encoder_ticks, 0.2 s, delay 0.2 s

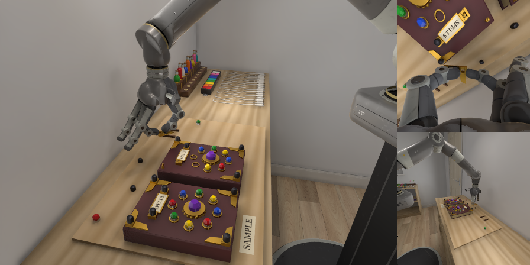R joints 12 50 -21 83 5 58 -76, 633 -278 102, 1 0 -100, 94 35 1, 10, tips 0 -20 158, 30 112 167, 0 14 160, -30 110 169. Torso joints 796. Base. Camera 707 467 502, -22 -85 -47, -97 24 3
2188,2618,1813,2997,2110,2712,1186,10,0,-20,158,30,112,167,0,14,160,-30,110,169,796,0,0,2048

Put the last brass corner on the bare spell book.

2069,2598,1736,3050,2170,2713,1490,0,0,-11,154,30,112,168,0,0,153,-30,111,168,796,0,0,2048
